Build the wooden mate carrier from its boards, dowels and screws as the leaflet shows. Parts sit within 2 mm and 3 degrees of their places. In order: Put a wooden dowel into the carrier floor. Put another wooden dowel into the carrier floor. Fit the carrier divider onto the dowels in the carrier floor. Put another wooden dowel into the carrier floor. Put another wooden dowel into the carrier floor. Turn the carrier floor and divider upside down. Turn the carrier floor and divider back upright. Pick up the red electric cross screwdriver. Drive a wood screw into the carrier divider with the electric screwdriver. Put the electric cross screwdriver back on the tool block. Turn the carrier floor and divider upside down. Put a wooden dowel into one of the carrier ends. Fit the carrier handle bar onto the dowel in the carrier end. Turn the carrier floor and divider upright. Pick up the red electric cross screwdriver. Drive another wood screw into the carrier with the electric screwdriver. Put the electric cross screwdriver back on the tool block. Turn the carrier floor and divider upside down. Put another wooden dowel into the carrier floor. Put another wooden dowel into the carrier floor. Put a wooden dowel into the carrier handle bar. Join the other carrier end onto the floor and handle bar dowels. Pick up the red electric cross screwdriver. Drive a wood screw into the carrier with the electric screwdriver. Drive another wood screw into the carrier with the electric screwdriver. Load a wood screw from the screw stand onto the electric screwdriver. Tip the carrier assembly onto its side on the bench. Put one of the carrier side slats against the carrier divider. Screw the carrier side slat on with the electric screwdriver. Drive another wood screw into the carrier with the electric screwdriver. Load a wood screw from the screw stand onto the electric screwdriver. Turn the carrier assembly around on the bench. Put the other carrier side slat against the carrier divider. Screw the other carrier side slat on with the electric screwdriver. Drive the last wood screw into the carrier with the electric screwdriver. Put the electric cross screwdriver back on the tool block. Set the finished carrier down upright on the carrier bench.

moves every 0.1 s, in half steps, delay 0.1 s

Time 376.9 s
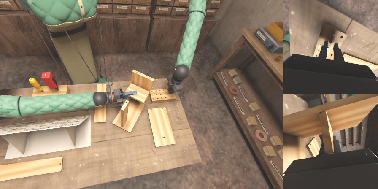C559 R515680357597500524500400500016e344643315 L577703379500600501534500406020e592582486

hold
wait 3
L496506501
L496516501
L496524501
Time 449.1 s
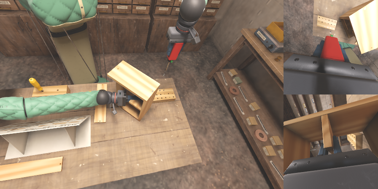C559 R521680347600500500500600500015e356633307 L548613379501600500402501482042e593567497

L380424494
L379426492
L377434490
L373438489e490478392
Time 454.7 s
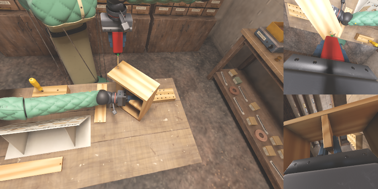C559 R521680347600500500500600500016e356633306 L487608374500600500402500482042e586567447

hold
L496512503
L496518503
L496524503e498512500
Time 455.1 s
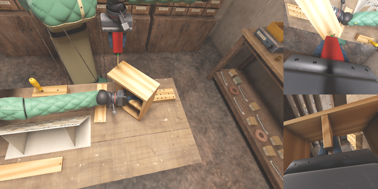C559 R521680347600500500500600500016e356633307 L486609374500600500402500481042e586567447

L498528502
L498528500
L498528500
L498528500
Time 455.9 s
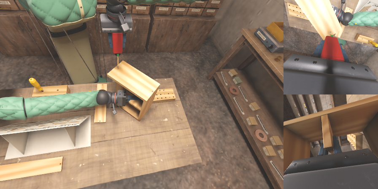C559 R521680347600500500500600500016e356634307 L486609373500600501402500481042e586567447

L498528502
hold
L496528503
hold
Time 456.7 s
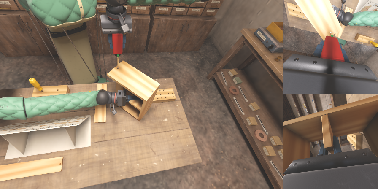C559 R521680347600500500500600500016e356634307 L486610373500600501402501481042e586567447

L498528502
hold
L498528502
hold
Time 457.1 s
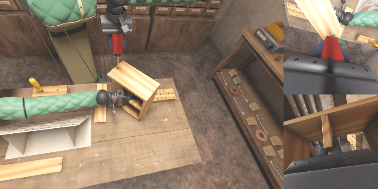C559 R521680347600500500500600500016e356634306 L487610373500600501402500481042e586568447

L496528503
hold
L497528505
L498528502
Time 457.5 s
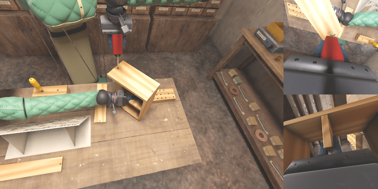C559 R521680347600500500500600500016e356634306 L486611373501600501402501481042e586568447

L498528502
L498528502
hold
hold
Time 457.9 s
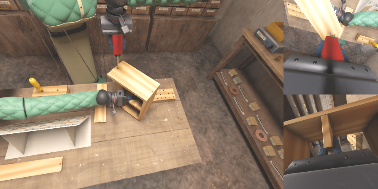C559 R521680347600500499500600500016e356634306 L486611373500600501402500481042e586568447

L498528502
hold
L496528503
L496528503
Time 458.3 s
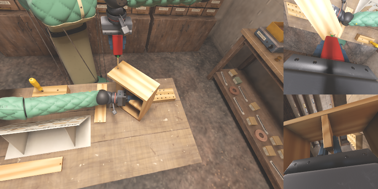C559 R521680347600500499500600500016e356634306 L487611373500600501402500481042e586568447

hold
L498528502
hold
L499528504
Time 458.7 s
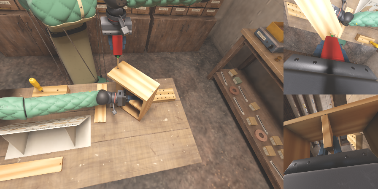C559 R521680347600500499500600500016e356634306 L486612373500600501402501481042e586568447

hold
L496528503
L496528503
L498528502
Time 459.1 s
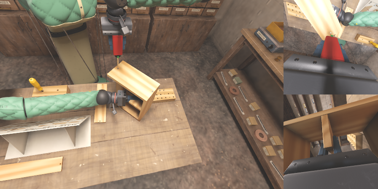C559 R521680347600500499500600500016e356634306 L486612373500600501402501481042e586568447

L498530502
hold
hold
hold
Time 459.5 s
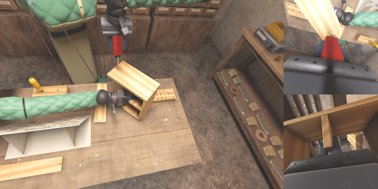C559 R521680347600500499500600500016e356634306 L487612373500600501402500480042e586569447

L497530505
hold
hold
L498530502
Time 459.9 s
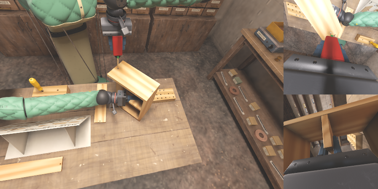C559 R521680347600500499500600500016e356634306 L486612373501600501402501480042e586569447

hold
L498530502
hold
hold
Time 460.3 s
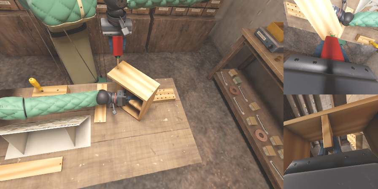C559 R521680347600500499500600500016e356634306 L487613373500600501402500480042e586569447

L498530502
hold
hold
L497530505
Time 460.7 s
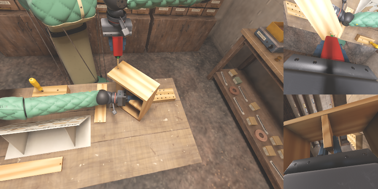C559 R521680347600500499500600500016e356634306 L487613373500600501402500479042e586569447

hold
hold
hold
L498496502
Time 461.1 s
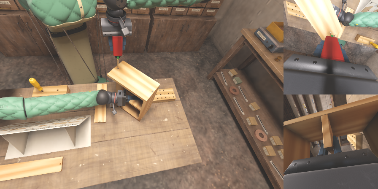C559 R521680347600500499500600500016e356634306 L486613373500600501402501480042e586569447

L501466504
L511446506
L526444512
L562466521e523482571
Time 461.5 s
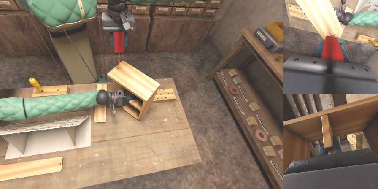C559 R521680347600500500500600500015e356634306 L489606374500600501402500482042e587565450

L595488528e528496605
L618512531e527512623
L624534530e521522624
L623552524e513526615
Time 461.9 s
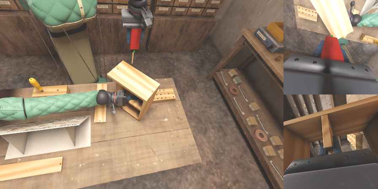C559 R521680347600500500500600500015e356633306 L512608380500600501402500482042e592566474

L612566518e507528598
L603582511e502532581
R498494500 L588592507
R496482501 L575606503
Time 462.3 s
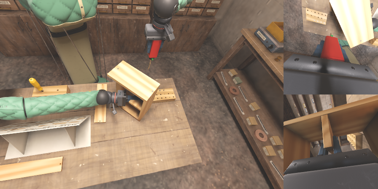C559 R521680347600500500500600500015e356633307 L534624382500600501402500482042e593571493

R496466501 L563616499
R494450501e502478486 L544620495
R488442502498502500500e500472484 L527620494e495544495
R482448499490504501500e497468482 L511606494e494538485
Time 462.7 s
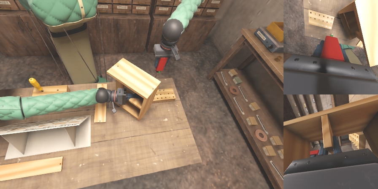C559 R520673347600501499499600498015e354629304 L545649382500600501402500482042e592580498

R475458496479508505500e501464480 L503590495e493536481
R473468492465514509500e512452474 L498562498e495530482
R474468488452516515500e524438468 L496540499e498522484
R480474485447516522500e537426466 L496514499
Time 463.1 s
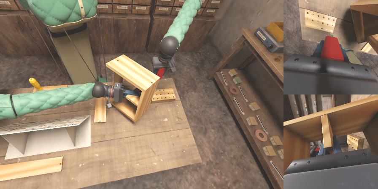C559 R515666345599507489490596474016e355618298 L546664381500600501402500482042e591585497

R485480480444514529500e552418466
R495486479444508533500e562412468
R500490474445504537500e571406471
R506494473447500538500e581396476
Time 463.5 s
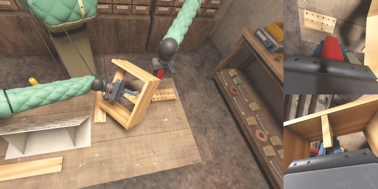C559 R513665341594524475465571439016e367598291 L546665381500600501402500482042e591585497

R512502472450494542500e591394484
R520508469450488546500e602388493
R525518466455484547500
R533530463458480547500e595422510
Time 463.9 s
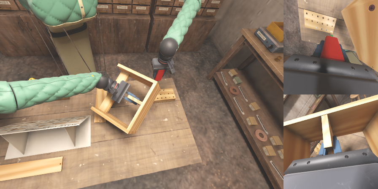C559 R517668334585543468454530417016e386575289 L546665381500600501402500482042e591585497

R539544462464480542500e575466515
R541570463475482534500e562520519
R540588468485486522500e537570519
R525596478e521594519 L494496501
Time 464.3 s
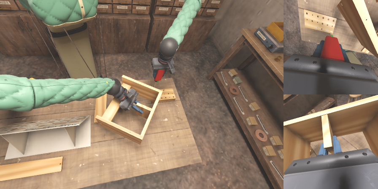C559 R527683327576557469461501408015e397576292 L546665381500600501402500482042e591585496

R512588486
R500564498
R496546503498500502500
R497528505
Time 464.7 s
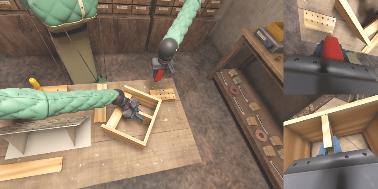C559 R529699325576557469462500407015e398590294 L546665381500600501402500482042e591585497

R496516501
R494504501
R496506501500502500525
hold
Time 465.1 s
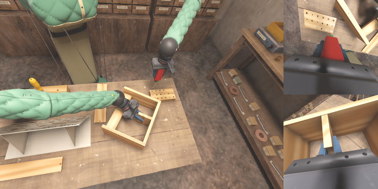C559 R529702325576558469462500407020e399592295 L546665382500600501402500482042e591585497

hold
hold
R494496501
R484488504
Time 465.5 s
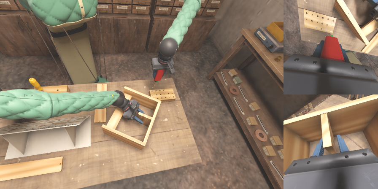C559 R529702325576558469462500408041e399592295 L546665381500600501402500482042e591585497

R471478510
R449460522
R429446529500500500540
R412444535505508503540e457460480
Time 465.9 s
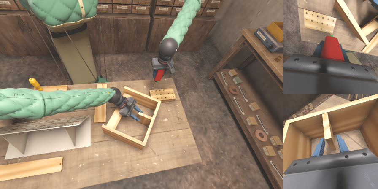C559 R520695328576557469462500408041e391588292 L546665381500600501402500482042e591585497

R405452539513518508540
R404468537524532515540
R408488534533544519526
R412502533540550524500
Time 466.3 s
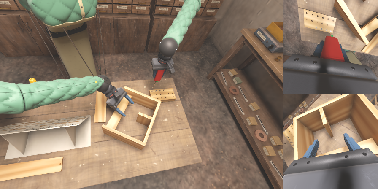C559 R501689336563569464443509418090e383583289 L546665382500600501402500482042e591585497

R416510533545550530500e490494498
R418514533549548533500e490490498
R419516537552548535500e485490496
R419516538552544535500e477494495
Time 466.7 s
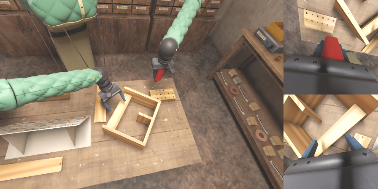C559 R484691342534590474417516447090e378581288 L546665381500600501402500482042e591585497

R421518540554540534500e473498496
R425522540556536534500
R427526539560536534500
R431536539559530530500
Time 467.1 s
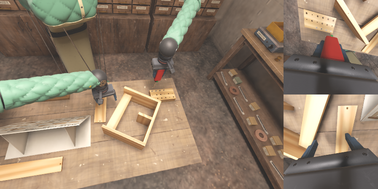C559 R469696350508600506403509477090e370582287 L546665381500600501402500482042e591585497

R439544537552524525500
R457558527539516518500
R476562516522510511500
R489552508
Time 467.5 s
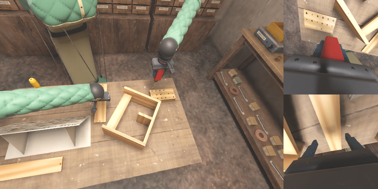C559 R460708356497594533400500491090e364592289 L546665381500600501402500482042e591585497

R496534503502502500500e511524506
R498518500
hold
hold
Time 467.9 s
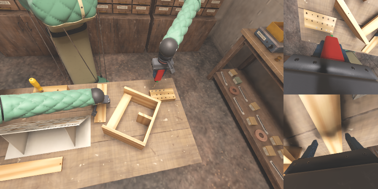C559 R460713356497594534400500492090e364595290 L546665381500600501402500482042e591585497

hold
hold
hold
R496498499
hold
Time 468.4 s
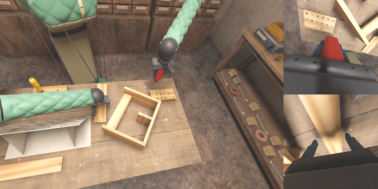C559 R459713356497594534400500492090e364595290 L546665381500600501402500482042e591585497

hold
R496498501
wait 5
R496508501
R496518501502500500500
